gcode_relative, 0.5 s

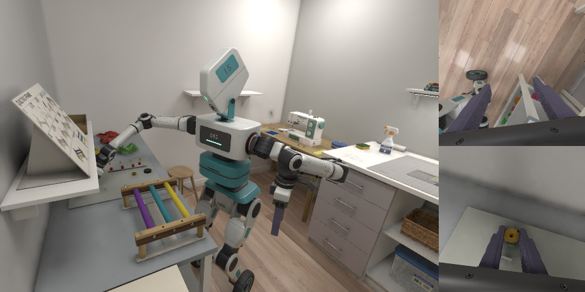R 635 -497 28, 63 -13 -76, -19 -98 0, 26. L 301 451 173, 0 0 -100, 97 26 0, 80. Base. Camera 965 675 709, -74 -58 -35, -63 77 7

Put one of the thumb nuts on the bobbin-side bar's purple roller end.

T1 G91 G1 X-15.6 Y76.1 Z34.8 A0.3 B-2.8 C4.1 S17.2
M100 (base) 0.3 0.0 0.0
